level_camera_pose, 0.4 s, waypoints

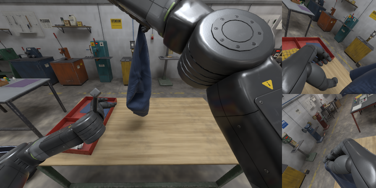R 8 -49 547, -11 34 93, 99 8 8, 0, tips 13 47 123, 22 50 126, 3 50 127, -13 47 122, -28 49 109. L -165 305 397, 41 41 82, 89 -1 -45, 47, tips 15 -16 124, 21 -78 125, 4 -77 125, -12 -78 122, -28 -80 109. Base. Camera 1496, 0 54 84, 100 0 0
R502488387489534593599508508000t500500500i500500500m500500500r500500500l500500500 L459576349541541582589499455047t500500500i500500500m500500500r500500500l500500500 B500500500

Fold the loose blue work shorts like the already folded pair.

Rt508537477i496475487m503485491r500501500 Lm500501500l500499500
